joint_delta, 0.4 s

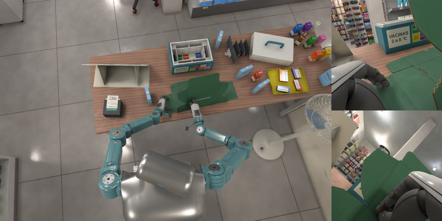R joints 42 51 -81 100 127 53 -63, 549 -233 867, 72 6 -69, 68 6 73, 0, tips 12 41 122, 22 46 124, 4 50 125. L joints 62 5 -96 62 6 -36 118, 572 -78 796, 15 -52 -84, -99 -11 -10, 62, tips 24 -14 124, 21 -89 126, 6 -94 124. Torso joints 332. Base. Camera 73 -11 2278, 29 -3 -96, -8 -100 0

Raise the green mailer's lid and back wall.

R562459498433665420408500t502500500i500502501m500500500 L493488489471519521489506t490508500i500500500m498505502 T499
